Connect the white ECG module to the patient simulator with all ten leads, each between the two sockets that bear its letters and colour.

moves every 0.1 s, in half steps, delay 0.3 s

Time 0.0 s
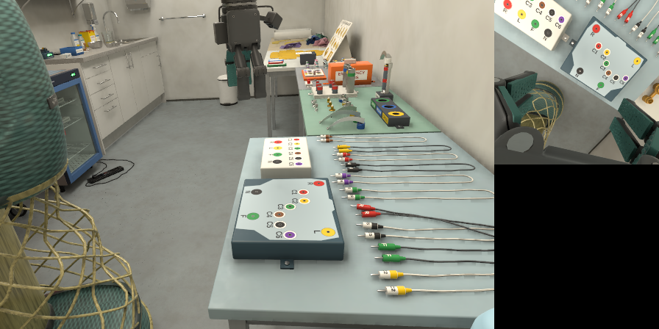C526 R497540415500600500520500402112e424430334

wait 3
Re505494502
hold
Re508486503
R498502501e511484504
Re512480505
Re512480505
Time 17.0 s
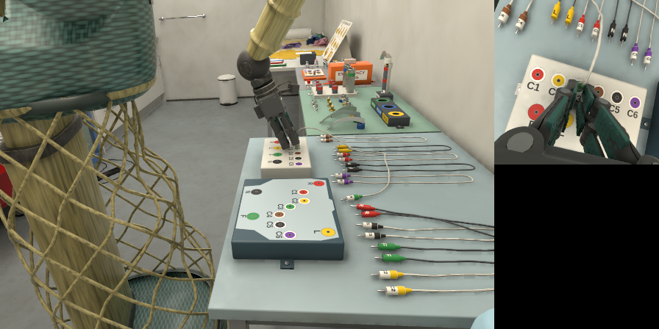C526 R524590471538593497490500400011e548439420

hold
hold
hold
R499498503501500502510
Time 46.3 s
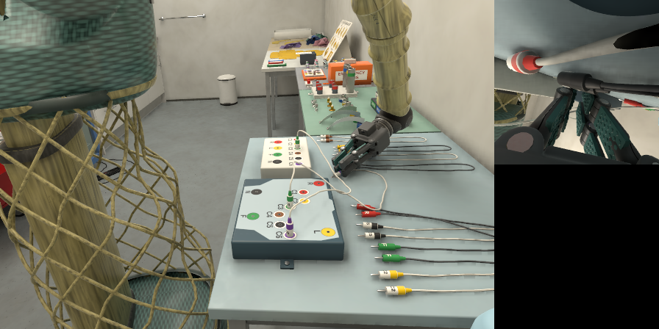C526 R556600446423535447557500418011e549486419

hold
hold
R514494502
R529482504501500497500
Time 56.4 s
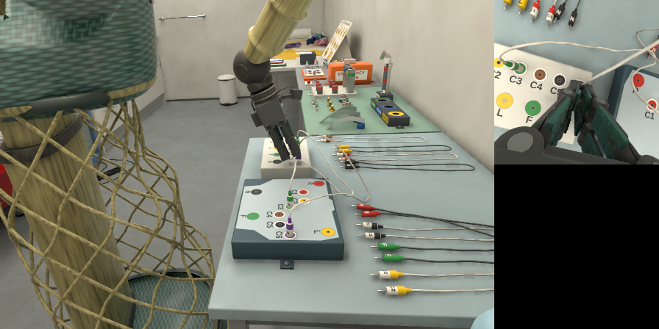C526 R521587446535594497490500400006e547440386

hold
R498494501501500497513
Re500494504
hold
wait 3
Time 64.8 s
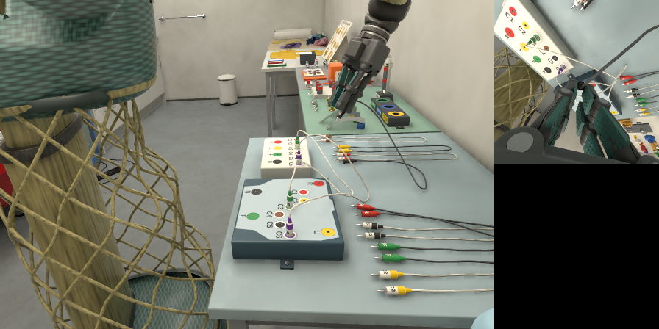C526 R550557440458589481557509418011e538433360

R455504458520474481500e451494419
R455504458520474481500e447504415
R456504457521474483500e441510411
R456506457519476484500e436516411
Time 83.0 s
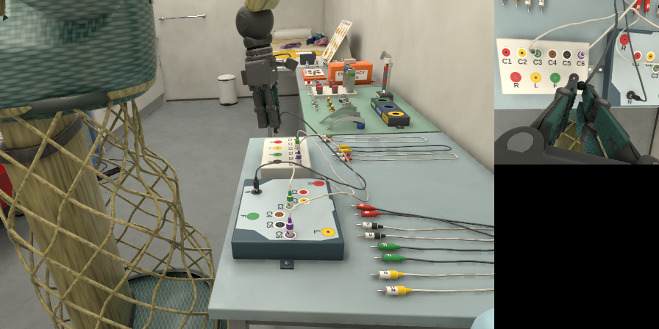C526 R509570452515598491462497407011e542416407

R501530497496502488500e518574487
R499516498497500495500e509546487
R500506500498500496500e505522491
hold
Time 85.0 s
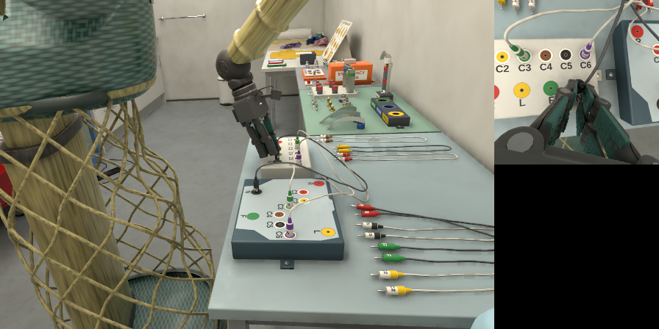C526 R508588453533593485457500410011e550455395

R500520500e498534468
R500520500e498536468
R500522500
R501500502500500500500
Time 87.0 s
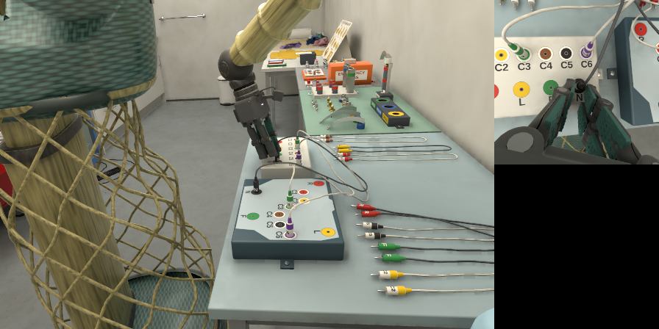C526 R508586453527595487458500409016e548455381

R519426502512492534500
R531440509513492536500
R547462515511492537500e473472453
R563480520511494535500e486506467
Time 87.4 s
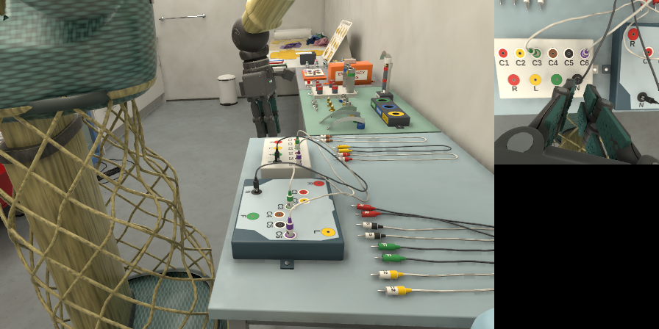C526 R510569452507600496464499407016e540436365

R575494526511494535500e497536472
R583504528511492535500e508558489
R585510527509492536500e514570497
R583510528509492536500e519576511
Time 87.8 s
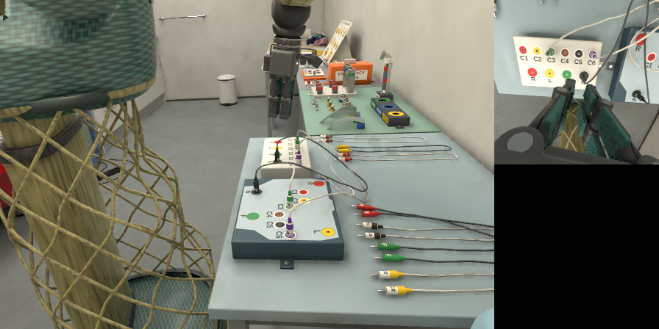C526 R521562456481598505469498405016e537435356

R583512528510492533500e520572523
R583512528510492533500e523574538
R583514528508492534500e525576550
R583516528508492534500
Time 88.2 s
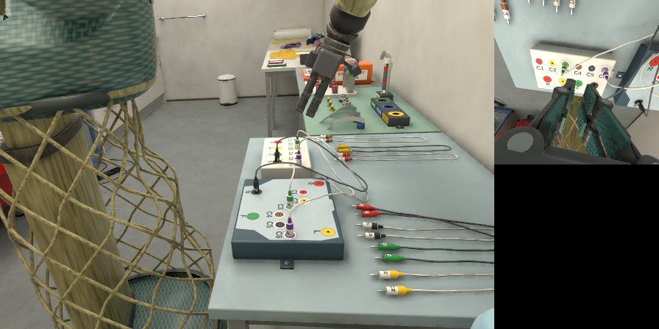C526 R540563461454589509475497403016e541451359

R575526526508492534500
R565538524507494532500e519584580
R552550519507494532500e513592581
R540562514505492533500e509604591
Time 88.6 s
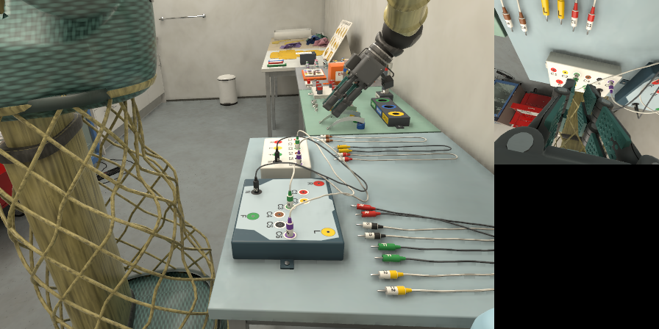C526 R558567467432573511482498402016e546467373

R524572508504492531500
R512576505503492528500
R501570502503494523500
R496556502500496518500
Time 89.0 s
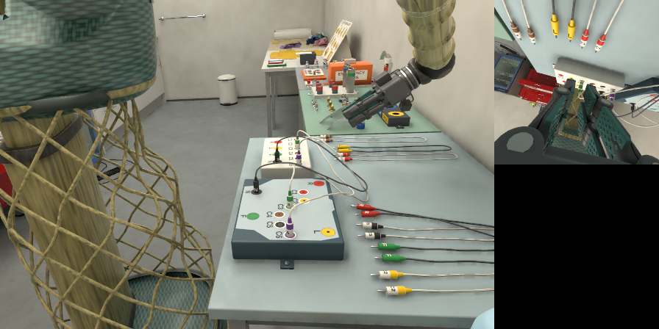C526 R569578470415552511487500401016e548489391

R496538500498496510500
R496522500498496505500
R497510499
hold
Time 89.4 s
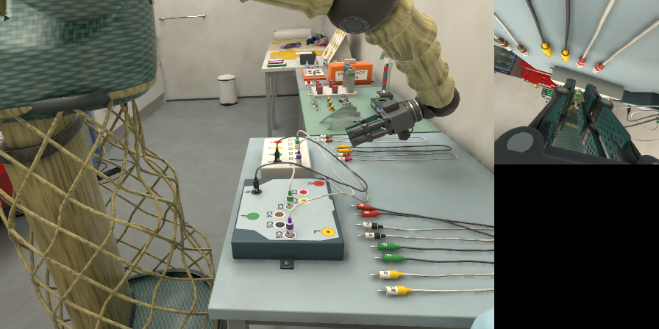C526 R570592471407537509490500400016e545504405

hold
R491508504500502500500
R483516511
R483524511500502500500e491518500
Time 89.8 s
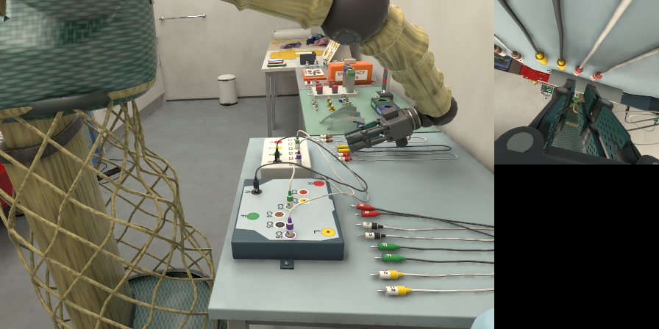C526 R570594470407535508491500400016e545505406

R488526508e490520503
R493522504
hold
R500502500
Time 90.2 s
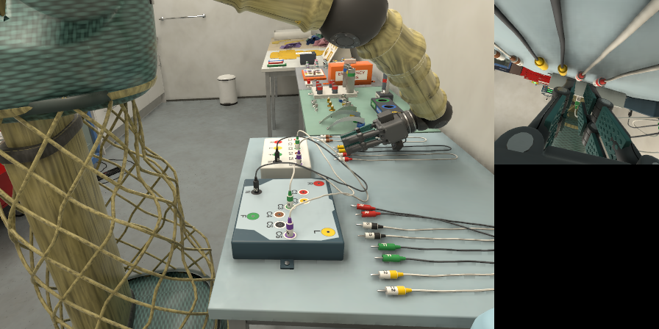C526 R567598472407535509490500401016e543508406

hold
hold
R500500500499500498484
hold
hold
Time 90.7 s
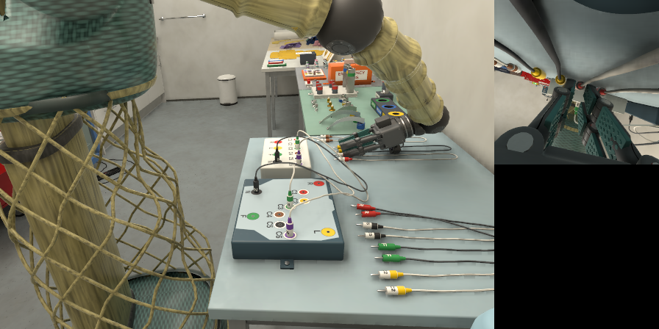C526 R566600472407535509490500401016e543509407

hold
R500492500
R498476501
R498456501499500494500
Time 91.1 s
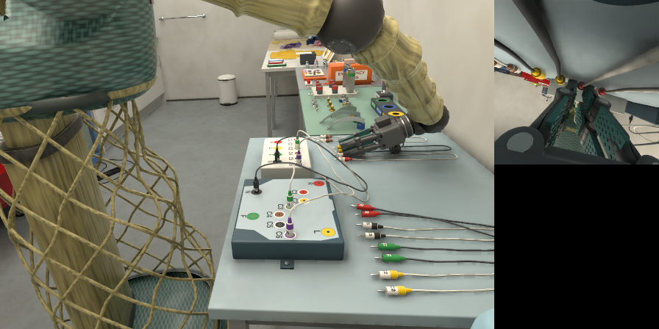C526 R566600472407536509490500401011e543509407

R496438500498500483500
R493424499497500472500e520404423
R490416498497500466500e515396417
R488414499498502463500
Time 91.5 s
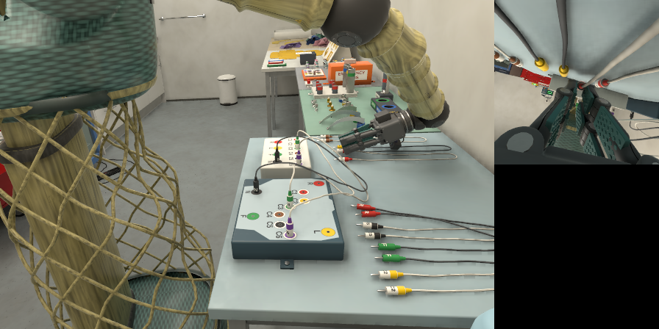C526 R566593473408539509490499400011e546499400

R489416501498500463500
R484422503496500464500e498400445
R478430506496500464500e494410452
R471444510498500465500e491410464
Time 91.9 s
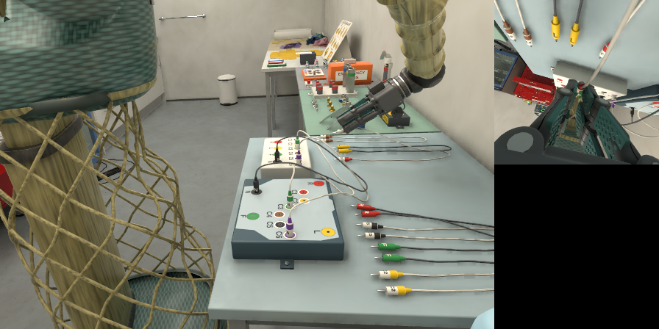C526 R564576472422562508490500401011e548475384

R464454513498500465500e491412478
R454470516496500464500e490424485
R450476520496500464500e491426495
R444484523496500464500e493430508
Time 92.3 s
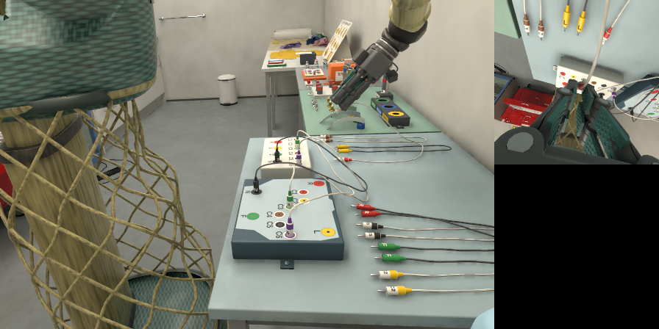C526 R559562474441581506490500401011e547455376

R437494526498500463500e495434521
R435502526498500463500e496432542
R435506526496500464500e498430559
R437512526496498464500e499438579
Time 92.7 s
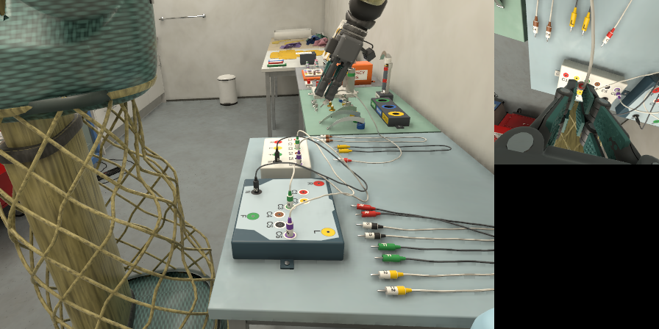C526 R547558479466594503490500401011e545440377

R443522526496500464500e499446589
R453536518496500464500e501466598
R462548514496500464500e505492600
R476558510497500466500e509520591
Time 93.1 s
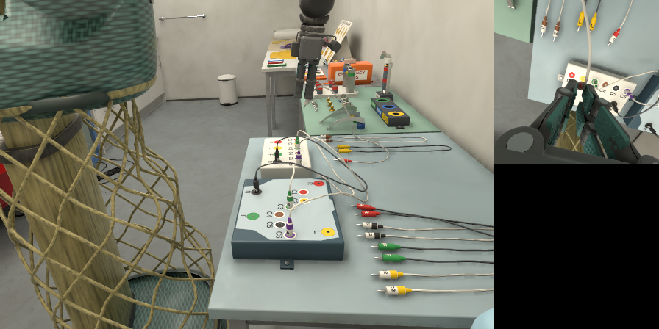C526 R533560485493600501491500400011e545426393

R487566506498500468500
R496566504499500471500
R497554504500500478500
R498538501499500485500
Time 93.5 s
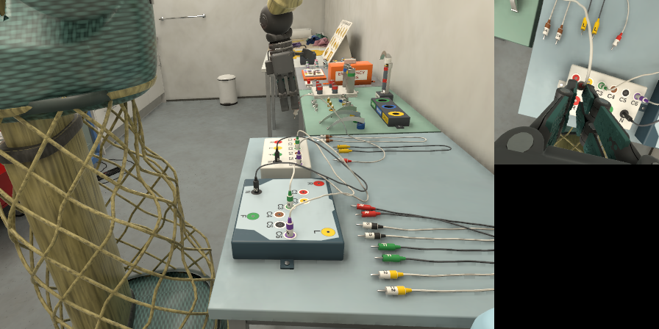C526 R526571488519598498491499400011e547429413

R500524500499500489500
R502512499
hold
hold
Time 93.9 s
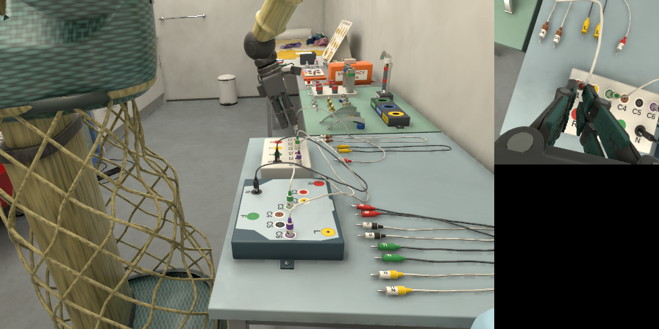C526 R525582488533594497491500400011e548438422

hold
R499502498
R500506496
R502508495
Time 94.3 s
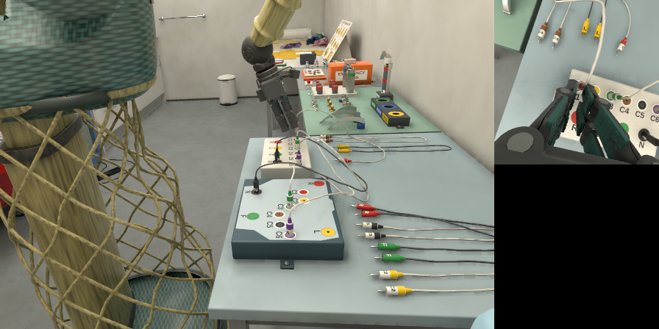C526 R526583488535594497491500400011e548439422

R501510497
R500510500
R500510500
R501510502
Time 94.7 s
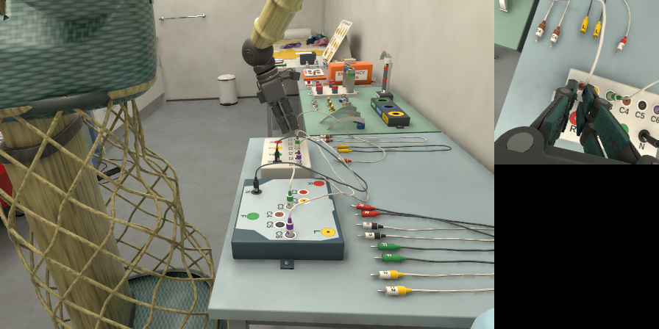C526 R526585487534594497491500400011e548440421

R499510503
R499512503
R499512503
R499514503
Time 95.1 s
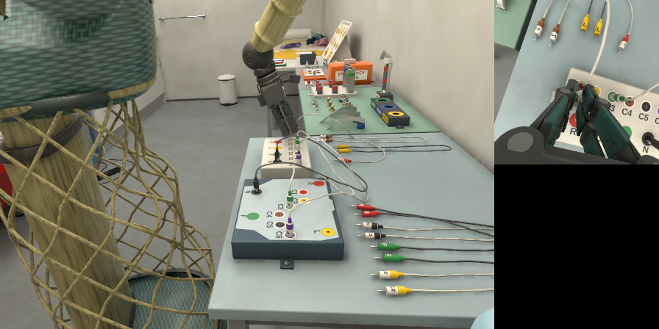C526 R526587487535594497491500400011e549442422

R499514503
R498516501
R498520501
R498518501
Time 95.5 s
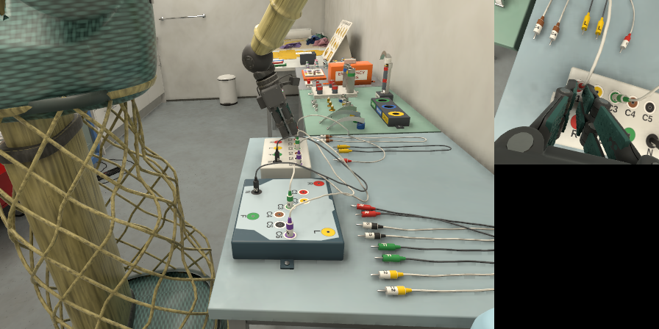C526 R526588488536593497490500400011e549444424

R500520500
R501500502500500500500
R500498500501500502500
hold
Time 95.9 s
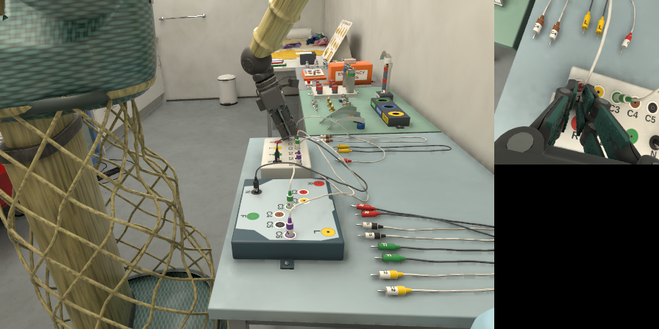C526 R526590488537593497490500400011e549445424

hold
R500498500500500500500
hold
R498498501500500500510
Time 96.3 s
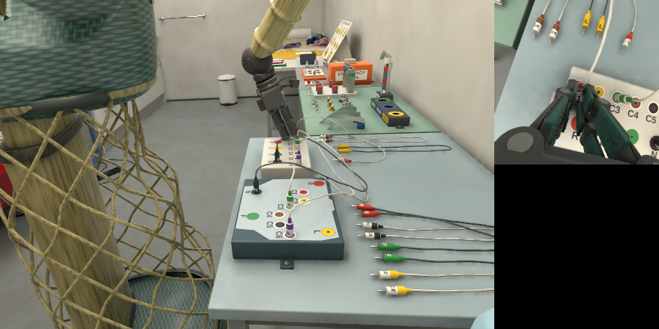C526 R526590488536593497490501400011e549445423

R498498501501500502508
hold
R500500500
hold
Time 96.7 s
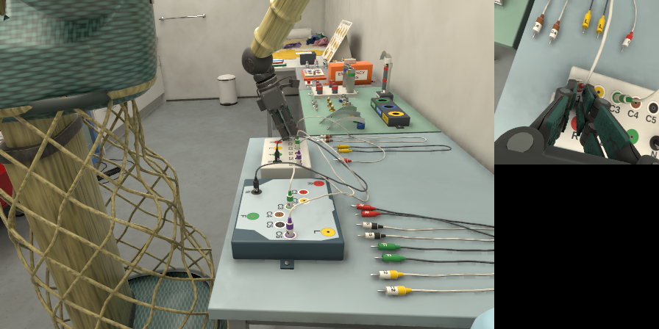C526 R525589488535594497490501400019e549445423

R500490500499500503500
R500474500501500506500
R500450500501502511500
R500428500502502517500
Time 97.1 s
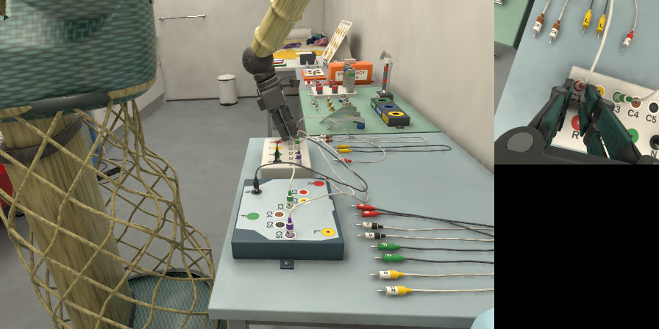C526 R526589488534594497490501400019e549444423

R505414497501504524500
R513410494502504530500e481420425
R523424489504504536500e484448405
R533450481507504537500e492484397
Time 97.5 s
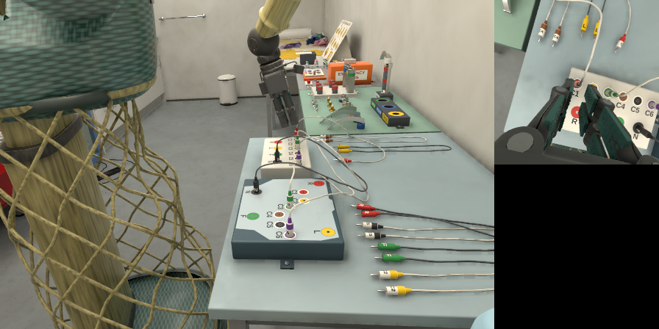C526 R526574488522597498489500401019e547430415

R543474474508506539500e497518394
R548492470508506539500e501550397
R550502471507504537500e503568403
R551506468507504537500e501574412
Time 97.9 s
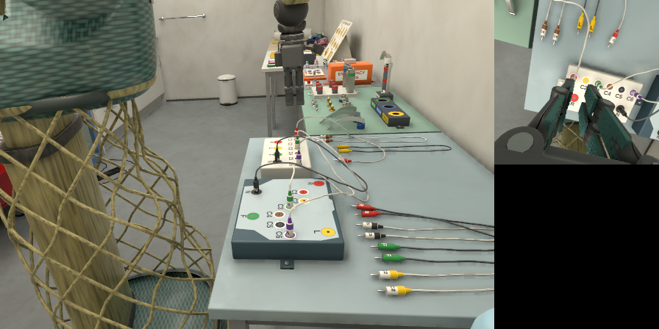C526 R533562484496600502485501401019e544425393

R551508468507506537500e500578427
R551508468507506537500
R551510468509504536500
R551510468509504536500
